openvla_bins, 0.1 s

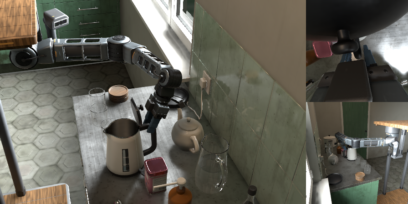R -16 96 1482, -36 82 44, -32 -55 77, 40. Camera 1114, 1 -82 -58

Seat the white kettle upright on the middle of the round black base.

125 136 132 128 128 128 108
